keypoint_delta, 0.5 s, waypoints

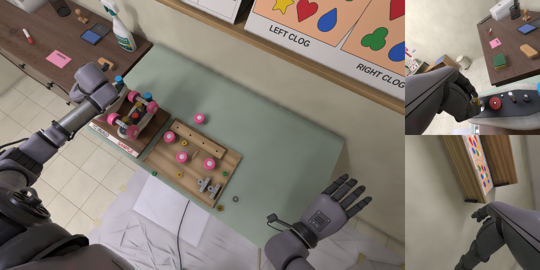R 369 570 44, 82 44 37, 18 -80 57, 96, tips 15 -12 123, 26 105 124, 5 106 125, -16 106 122, -40 102 103. L -441 705 428, 0 100 1, 97 0 -23, 14, tips 15 -30 124, 21 -59 125, 5 -60 125, -12 -43 56, -28 -40 51. Base. Head 33 69. Camera 869, 0 93 36, 100 0 0

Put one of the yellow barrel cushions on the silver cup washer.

R499500500m500500500r500500500 L500514501486500502514500494t501491498i500505498m500503499r500501501l500500500 B500500500 E499500
